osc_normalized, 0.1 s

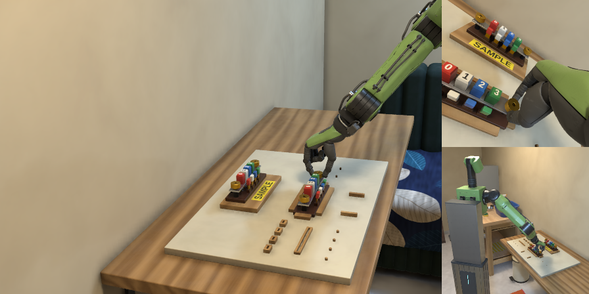R 270 -514 887, 1 -3 -100, 59 -81 3, 9, tips 13 30 124, 15 64 125, 7 44 64, -10 41 57. Base. Camera 1132 647 1491, -42 -84 -34, -89 46 -5

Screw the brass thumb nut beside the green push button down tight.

[0.001, 0.005, 0.001, 0.005, 0.002, -0.023, 1.00, 0.000, 0.018, -0.005, 0.001, -0.015, -0.006, 0.000, 0.000, 0.000, 0.000, 0.000, 0.000, 0.000, 0.000, 0.000]
